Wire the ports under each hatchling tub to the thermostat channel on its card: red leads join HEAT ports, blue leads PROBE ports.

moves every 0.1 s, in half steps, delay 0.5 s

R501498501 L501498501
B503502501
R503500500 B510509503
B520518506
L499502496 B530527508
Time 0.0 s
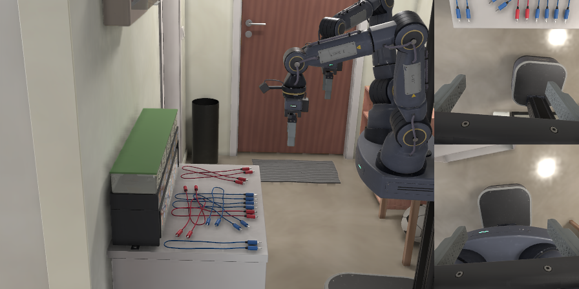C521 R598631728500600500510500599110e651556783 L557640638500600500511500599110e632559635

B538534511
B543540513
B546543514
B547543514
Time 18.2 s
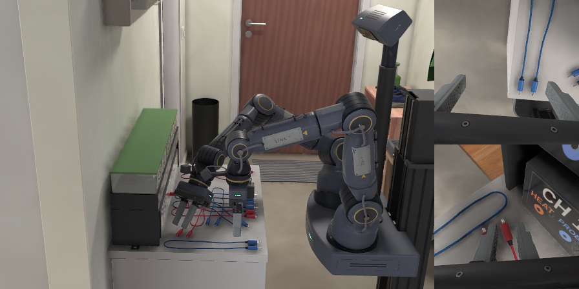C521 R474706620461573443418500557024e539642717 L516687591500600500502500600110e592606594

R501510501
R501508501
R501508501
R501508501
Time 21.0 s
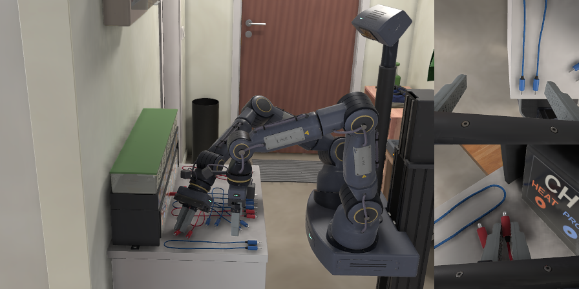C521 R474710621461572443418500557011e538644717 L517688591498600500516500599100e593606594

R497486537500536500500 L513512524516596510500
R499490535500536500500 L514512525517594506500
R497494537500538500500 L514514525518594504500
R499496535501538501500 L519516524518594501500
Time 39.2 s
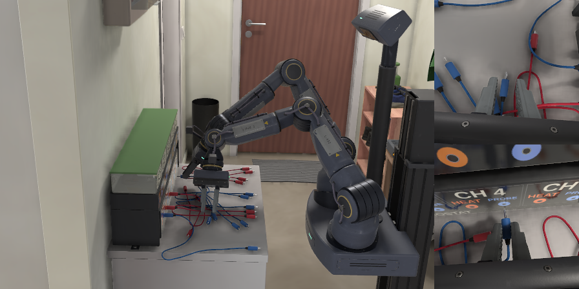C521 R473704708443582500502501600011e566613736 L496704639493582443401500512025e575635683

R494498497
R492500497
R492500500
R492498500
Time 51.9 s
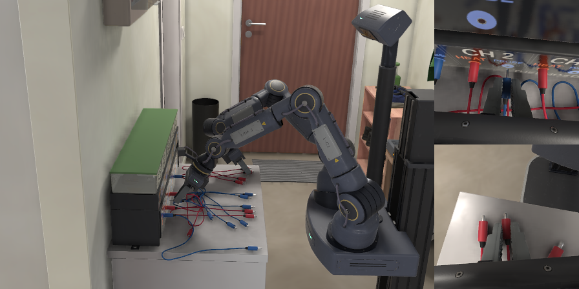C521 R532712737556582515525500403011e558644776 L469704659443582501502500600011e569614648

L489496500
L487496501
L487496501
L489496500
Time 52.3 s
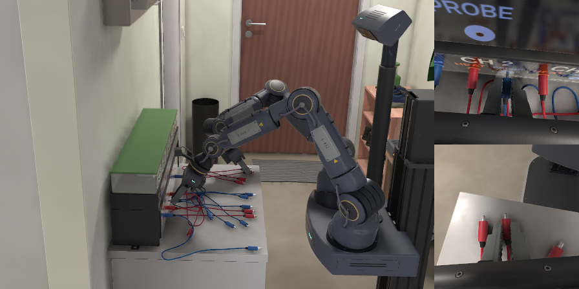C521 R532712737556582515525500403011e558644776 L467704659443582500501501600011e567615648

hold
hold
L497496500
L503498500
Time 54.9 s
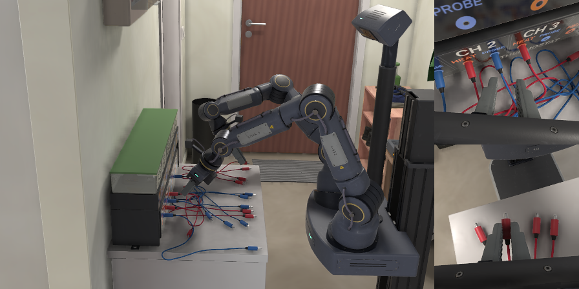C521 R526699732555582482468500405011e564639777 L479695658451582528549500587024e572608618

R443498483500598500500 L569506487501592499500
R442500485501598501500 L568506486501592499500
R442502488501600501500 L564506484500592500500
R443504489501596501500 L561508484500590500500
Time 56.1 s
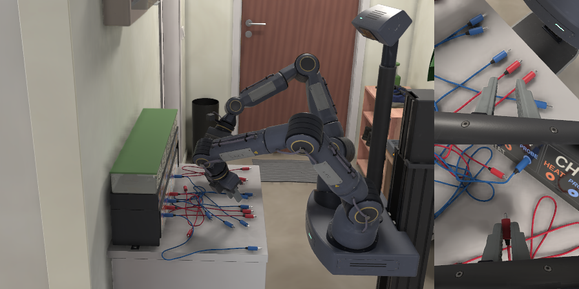C521 R493698722457582463435500576011e585615766 L519697651543582537564501423024e559622596

R463516500501524501500 L516522493500530500500
R482508502501508501500 L508514497500514500500
R494502500
hold
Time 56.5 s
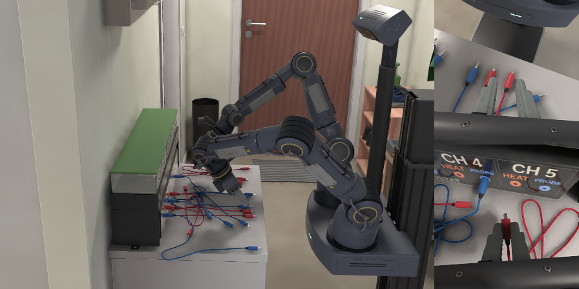C521 R482701720444582488480500598011e578610749 L527700648556582511520500402024e554625600

hold
R500500500 L501500501
R496498501 L501504501
R493498501 L500508503500498500500
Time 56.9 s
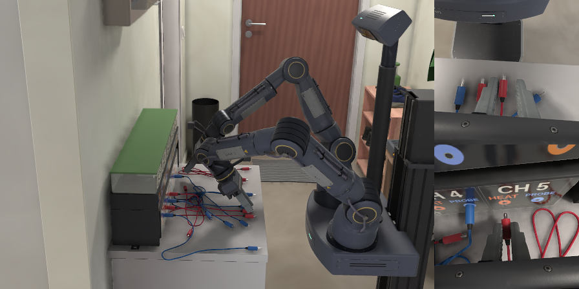C521 R473704720443582501502500600011e570612738 L530704647557582497494501400024e552626602

R492498500 L499510501
R492498500 L499510501
R492498500 L500510503
R492498500 L500508503
R492500500 L501508501
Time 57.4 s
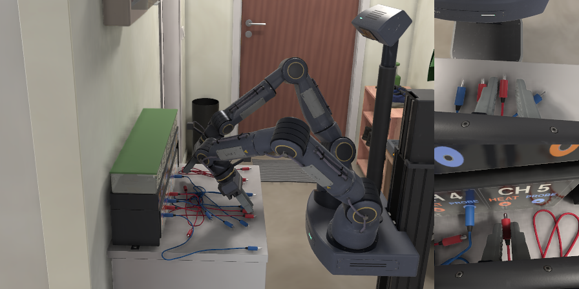C521 R473704720443582501502500600011e569612738 L530704647557582497494501400024e552626602

R492498500 L500508500
R492498500 L501510499
R489498500 L500510500
R487498499 L500510500
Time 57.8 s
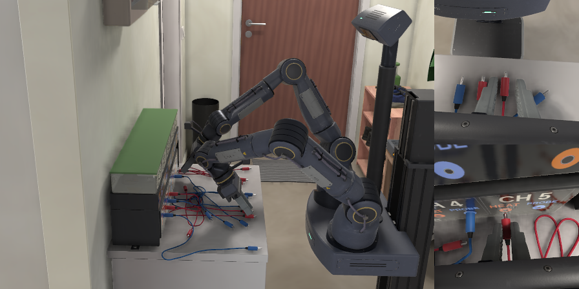C521 R471704720442582501502500600011e568613738 L529707648557582497495501400024e551628602

R487498499 L500510500
R487498499 L500510500
R487498499
R487498499500500503500 L500502500
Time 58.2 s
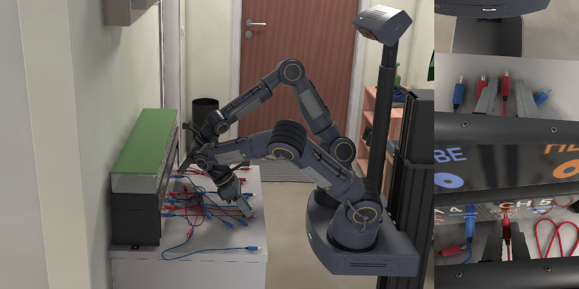C521 R469704720443582501502500600011e566614738 L529709648557582497495501400024e550628603

L500502500500498500476
hold
hold
hold
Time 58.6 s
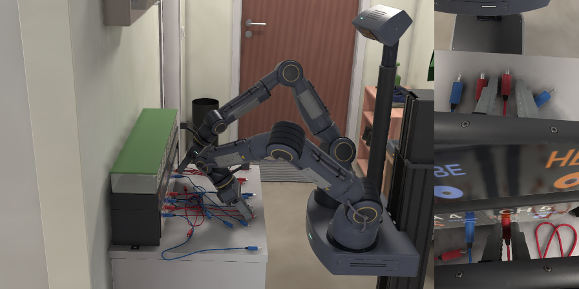C521 R467704720443582502503500600011e565615738 L529711648557582497495501400024e549630603

hold
hold
hold
R487498499
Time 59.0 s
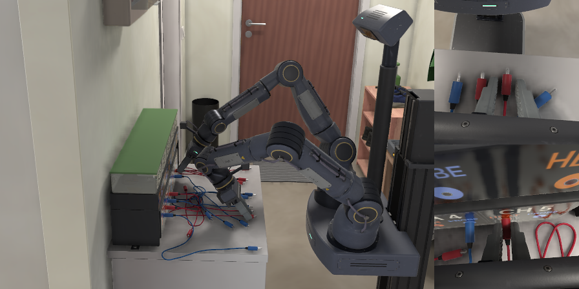C521 R467704720444583502503500600011e565615738 L529711648558582498495500400024e548630603

hold
hold
R496498499
R504500499
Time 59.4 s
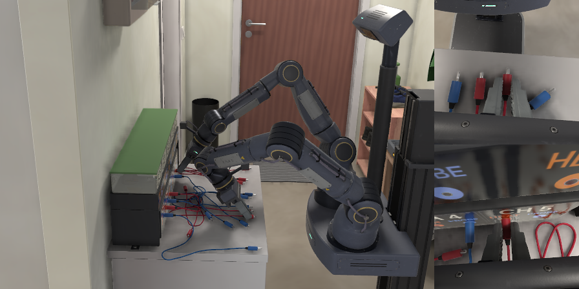C521 R467704720444583502503500600011e565615738 L529711648558582497495500400011e548630603

R507500499
hold
hold
R506500497499500499514
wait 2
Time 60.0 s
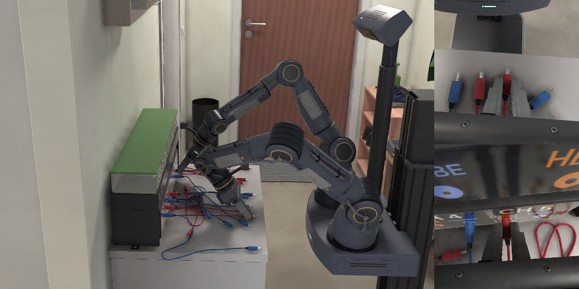C521 R467704720442582502503500600011e565614737 L529711648558581497496500400011e548630603

hold
hold
hold
R503496500500498500500 L501498501
R510484496500496500500 L500486500501498501500
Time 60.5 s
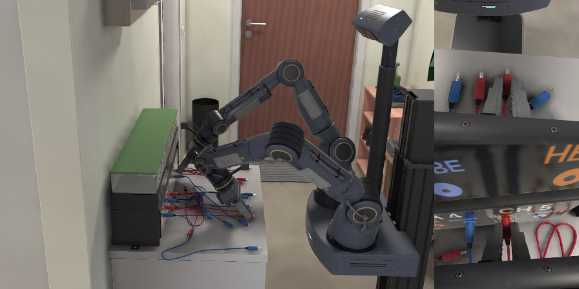C521 R467704720442581501503500600011e566614738 L529711648558581497496500400011e549630603

R520470489500492500500 L499468499501490501500
R538456470500478500500 L490454493499470501500
R552452450500462500500 L482448490500448500500
R563454430500446500500 L472456486500428500500
R572458413500432500500 L463464483500414500500e544474467
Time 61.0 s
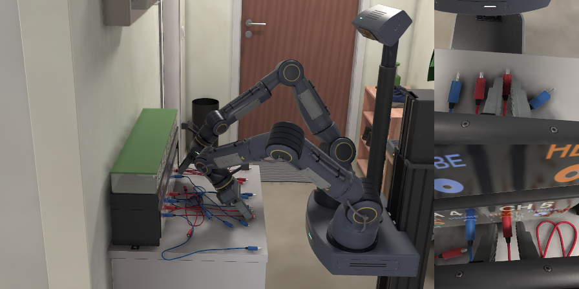C521 R468704720443582501502500600025e566614738 L529711648558582498496500400011e549630603

R576464406500426500500 L459474482500408500500
R574468405500424500500 L457480480500410500500
R574474402500422500500 L455486478500408500500
R573478401499420499500 L452488478501408501500
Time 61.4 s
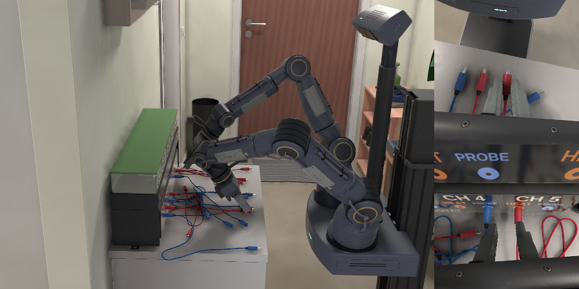C521 R475696714443582492487500599025e573611743 L527703647556582509516500401011e553626599

R572484402499422499500 L452492478501410501500
R572488402499420499500 L448494476500410500500
R570494401499418499500e431542505 L446496475500410500500
R566498402499418499500 L443500472499408501500
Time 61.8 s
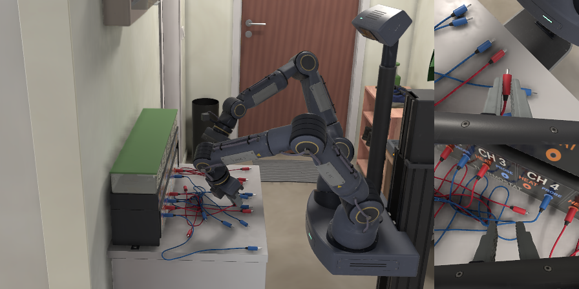C521 R490688696454582466440499580025e580610753 L518697643540582541572500431011e563620593

R563504405500418500500 L443502472499408501500
R560510408499420501500 L443504472500408500500
R553516415500428500500 L442506471500408500500
R543518430500440500500 L440510469500408500500
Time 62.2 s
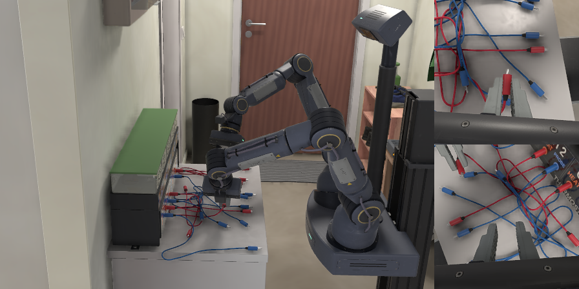C521 R506685675480582447406500535025e575615756 L507696638505582557600500491011e574615590

R531518455500458500500 L438514469500408500500
R520518474497476500500 L436516471500412500500
R508512489499490499500 L436518476499424501500
R503504497500498500500 L441518481499440501500
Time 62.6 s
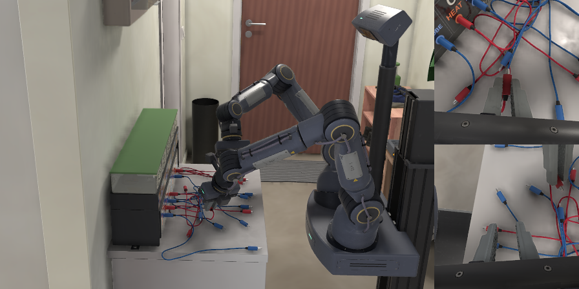C521 R519686655514582444403500476025e557625751 L495696632469582548584500554011e582610592

L450518488497460500500
L465514493497480500500
L483510497
R503498500
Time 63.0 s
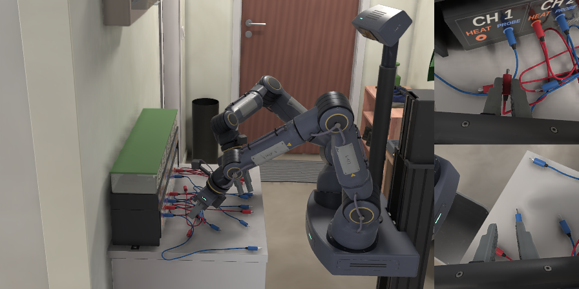C521 R526690645531582452416500446025e547632740 L482700625447582519533499594011e578608604

L501498501501500501500
hold
hold
L503500500
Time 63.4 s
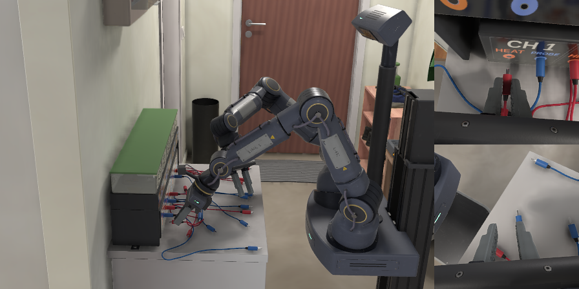C521 R526690644532582452417500445025e546633740 L471703622443582501503501600011e569610619

hold
R501500501
hold
hold
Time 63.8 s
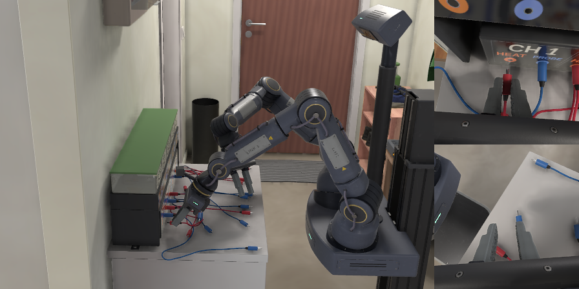C521 R526690644532582452417500445025e546633740 L471704622443582501502500600011e568610619

R501498501
hold
hold
L500498503
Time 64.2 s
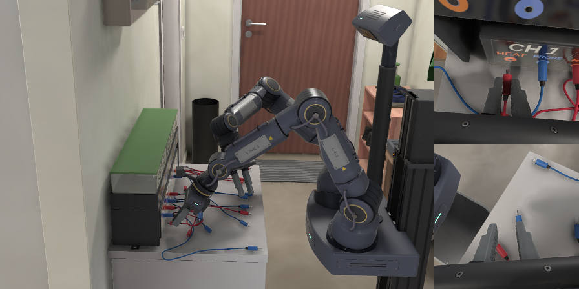C521 R526690644532582452417500445025e546633740 L471704622443582501502500600011e568610619

L497498503
L493496504
L492496503
L492498503
L492498500
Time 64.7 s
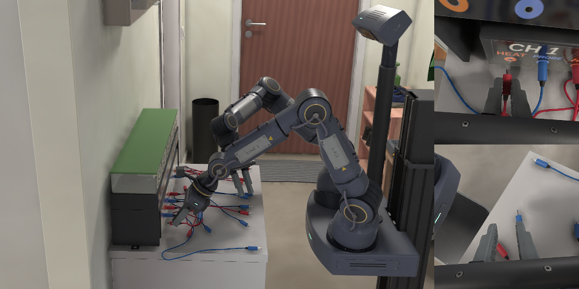C521 R526690644532582452417500445025e546633740 L471704622443582501502500600011e568610619

L492498500
L490498501
L490498501
L492498500
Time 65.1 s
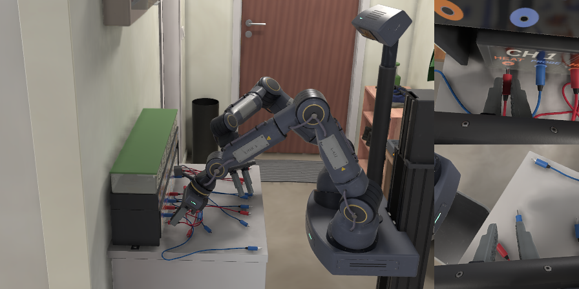C521 R526690644532582452417500445025e546633740 L469704622443582501502500600011e567611619

L493498501
L490498501
L487496501
L487496501
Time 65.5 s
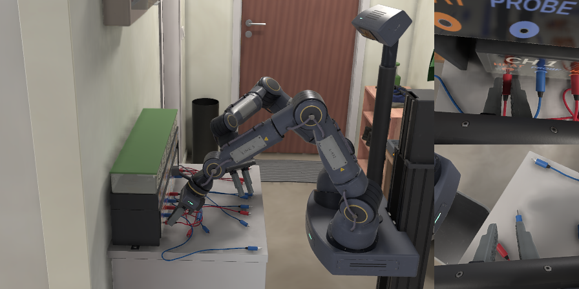C521 R526690644532582452417500445025e546633740 L467704622443582501502500600011e566612619

L490496501
hold
hold
hold
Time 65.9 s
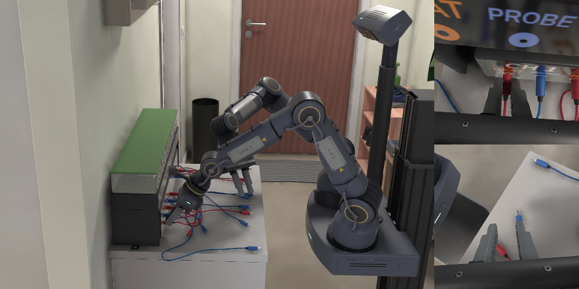C521 R526690644532582452417500445025e546633740 L465704622443582501502500600011e565613620

L497498500
L503498500
L504498501
L504498501
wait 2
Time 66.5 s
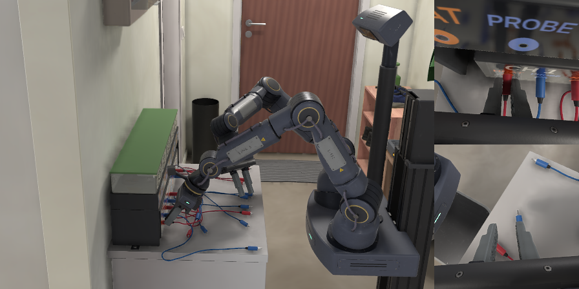C521 R526690644532582452417500445025e546633740 L465704622444583501502500600011e564613620

L504498501500500500514
hold
hold
hold
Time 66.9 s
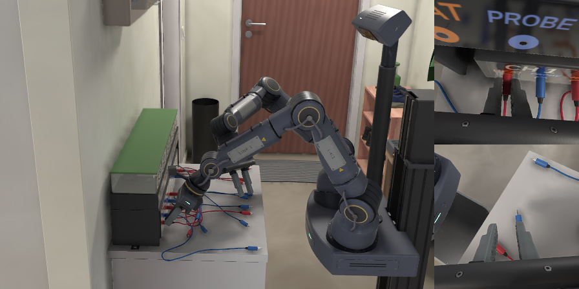C521 R526690644532582452417500445025e546633740 L465704622443582501502500600011e565613620

hold
hold
L504490499
L511478497500498500500e514492506
L528462491500492500500e533480515
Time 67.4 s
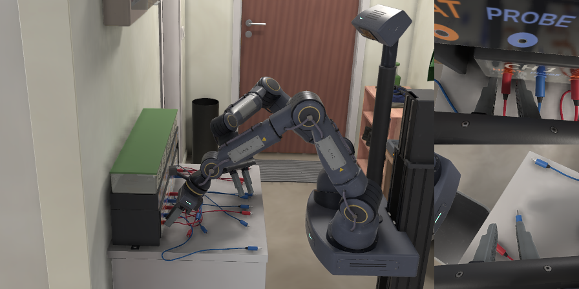C521 R526690644532582452417500445025e546633740 L465704622443582501502500600025e565612620

L548452486500480500500e552470524
R501504496500498500500 L568448474500466500500e568466536
R499516484500496500500 L585458463500452500500
R496534473500494500500 L597468453500442500500
R493552465499494501500 L603476447499436499500
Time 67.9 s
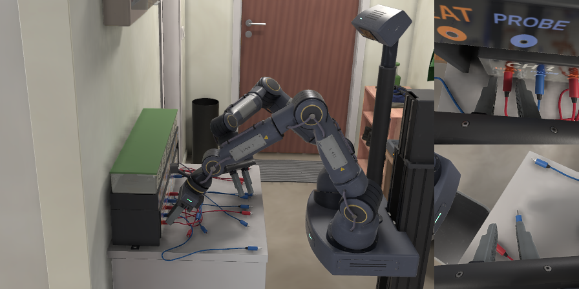C521 R526690644532582452417500445025e546633740 L467701622443582500501500600025e566612620

R493558468499496501500 L603484444499432499500
R496546479500498500500 L599490443500430500500
R499528490501498501500 L600496442500426500500
R501512496 L597502442499422499500
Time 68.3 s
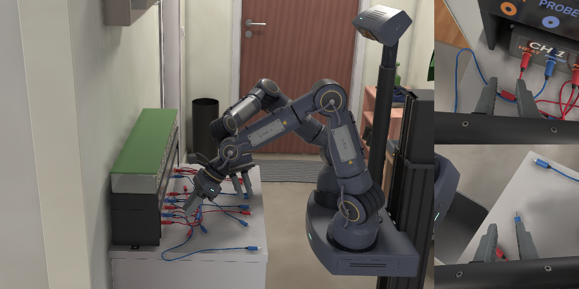C521 R526693642533582453418500443025e545634738 L482692616445582485474500597025e580605627

L590510446499426499500
L575518453499436499500
L558522464499450499500
L537522477499468499500
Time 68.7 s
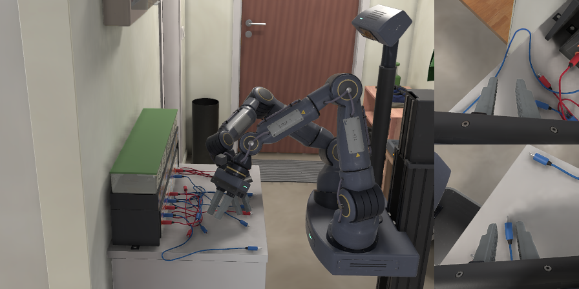C521 R524703636535582454419500441025e540640732 L503689605458582462432499573025e593603642

L521518487499484499500
hold
L503502500
hold
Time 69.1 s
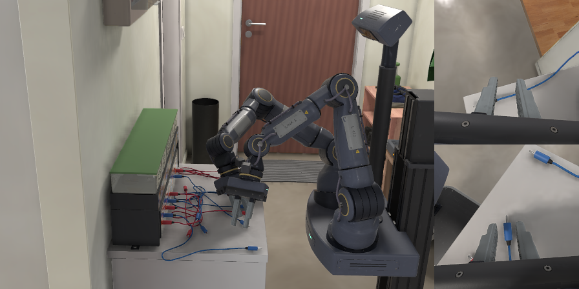C521 R524704636534582454420500440025e539641731 L520692594482582446405500532025e594608657

hold
hold
hold
L501498501
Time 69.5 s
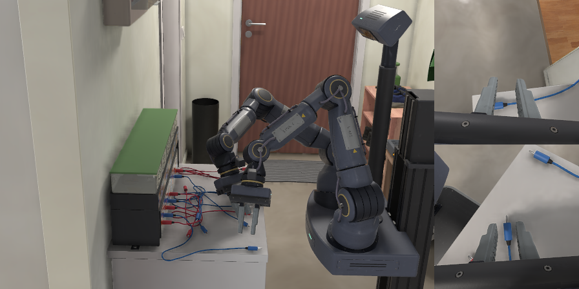C521 R524704636534582454420500440025e539641731 L523695592488582444402501522025e590610661

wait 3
R500510500
R500524500
R501530501
R501526501
R501520501
R500514500
R500506500
R501502501
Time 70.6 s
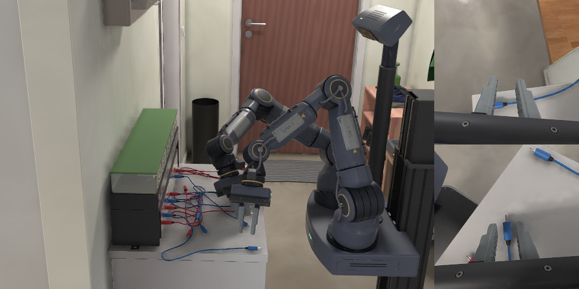C521 R524707636534582454420500440025e539642731 L523695592488582444402501522025e590610661

R501502501500500500476
hold
hold
hold
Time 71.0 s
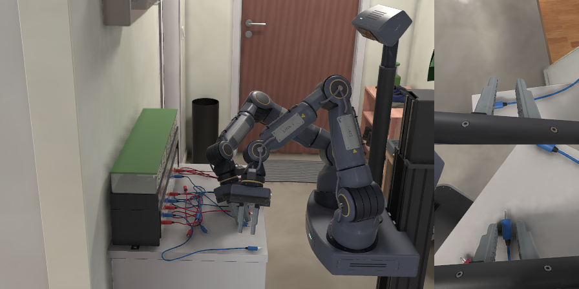C521 R524711636534582454420500440025e538644731 L523695592488582444402501522025e590610661

hold
hold
hold
hold
R503486503500502500500
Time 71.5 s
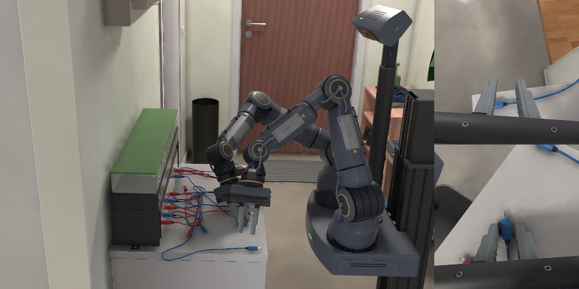C521 R524711636534582454420500441015e538644731 L523695592488582444402501522025e590610661

R500470506500508500500
R487450516500524500500
R476444527500542500500 L503498503
R463448543500562500500 L503500511
R456460553500578500500 L502502524
R451472558500584500500 L502504541
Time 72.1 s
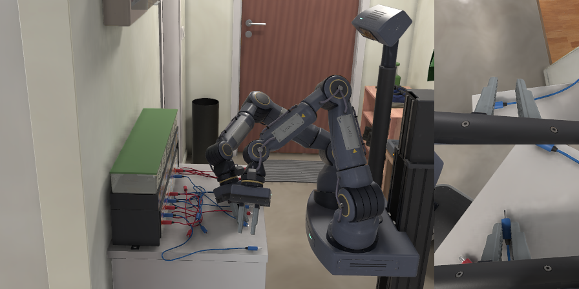C521 R524711636534582454419500441011e538644732 L523695592488582444402501522025e590610661

R448482558500584500500 L503508554
R447488560500584500500 L505514558
R444492563501586501500 L505516555
R442494564501586501500 L503512542
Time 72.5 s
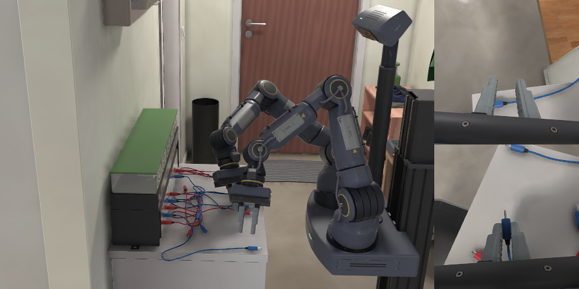C521 R519701642519582446406500467011e546633739 L524695593488582444402501522025e590611661

R440498564500586500500 L503508528501500501500
R441506563501584499500 L501506513
R440512564501584499500
R434514564501584501500
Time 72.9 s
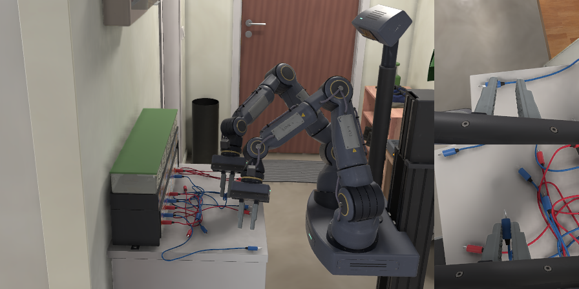C521 R508696654485582444404500527011e561619744 L524697603488582444402501522025e593613667

R432518563501580501500
R435522551501566501500 L501498499
R439524538501550501500
R451522524501532501500
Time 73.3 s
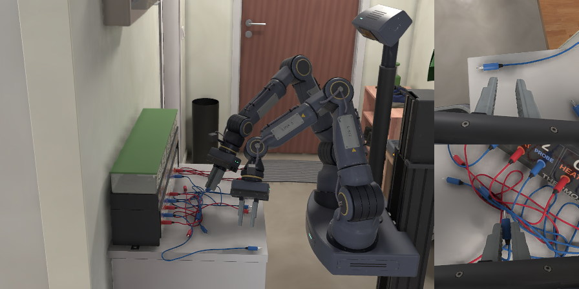C521 R495697667456582464437501578011e572610733 L524699610488582444402500522025e595615671

R466518511501514499500
R484510504500504500500
hold
hold
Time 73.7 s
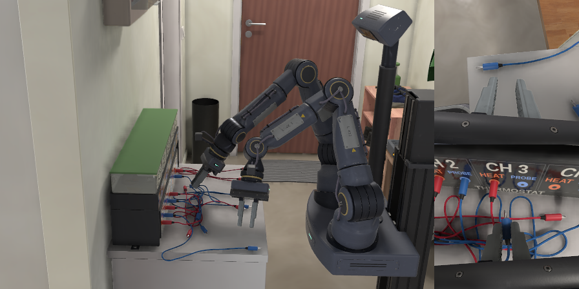C521 R481700680443582492488501599011e573609715 L524699610488582444402500522025e595615670

hold
hold
R497496500
R493496499
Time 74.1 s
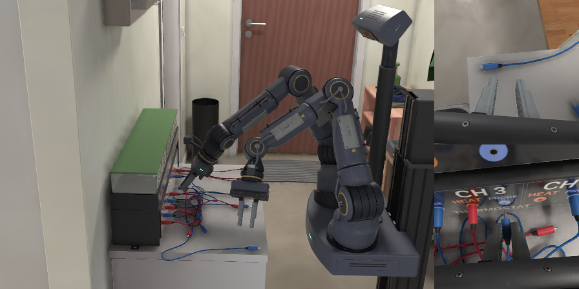C521 R473704683443582501503500600011e567614708 L524699610488582444402500522025e595615670

R492496500
R492498500
R492498500
R492498500
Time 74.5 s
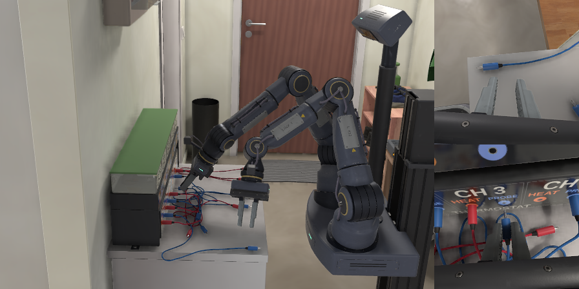C521 R473704683442582501503500600011e567614708 L524699610488582444402500522025e595615670

R492498500
R490498499
R490498499
R490498499
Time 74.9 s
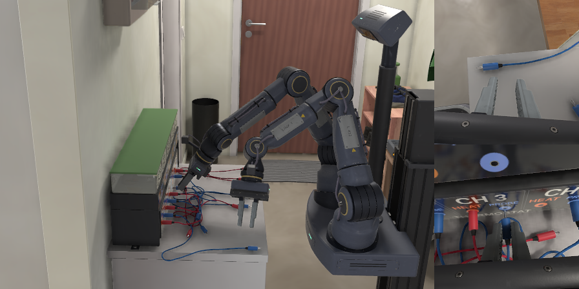C521 R470704683443582501503500600011e566614708 L524699610488582444402500522025e595615670

R490496499
R489496500
R487496499
R487496499e489506509
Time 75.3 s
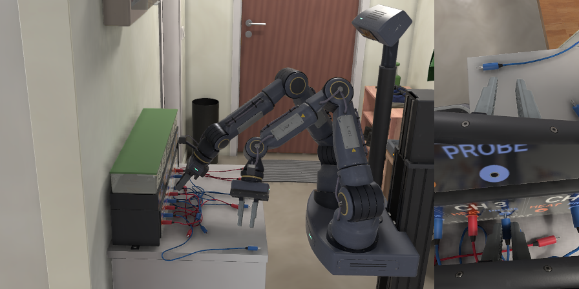C521 R468704683443582502503500600011e564616708 L524699610488582444402500522025e595615670

hold
hold
hold
R497496500
